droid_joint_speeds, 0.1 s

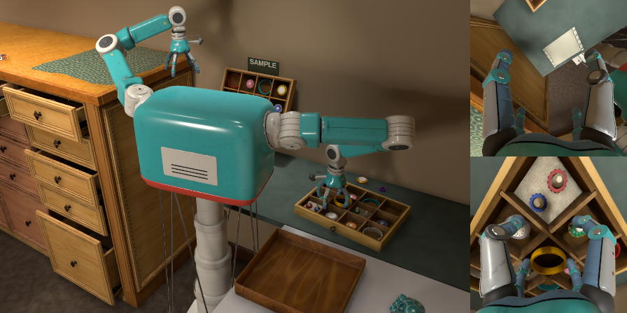R joints 42 90 -82 131 63 -56 77, 258 -397 54, -1 1 -100, 95 -32 -1, 95, tips 0 -54 124, 54 0 123, 0 54 123, -54 0 123. L joints 98 75 -59 106 -63 110 -31, 385 289 461, 0 0 -100, 0 -100 0, 126, tips 0 73 123, 73 0 123, 0 -73 123, -73 0 123. Torso joints 533. Base. Camera -1109 -564 1021, 80 33 -50, 37 -93 -2

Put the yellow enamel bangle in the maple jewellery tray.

[-0.04, -0.08, -0.01, -0.05, -0.08, 0.01, 0.05, 0.37, 0.000, 0.000, 0.000, 0.000, 0.000, 0.000, 0.000, 0.000, 0.000, 0.000, 0.000, 0.000, 0.00, 0.00, 0.00, 0.00, 0.00, 0.00, 0.00, 0.00, 0.000, 0.000, 0.000, 0.000, 0.000, 0.000, 0.000, 0.000, 0.000, 0.000, 0.000, 0.000, 0.000, 0.000, 0.000, 0.00]
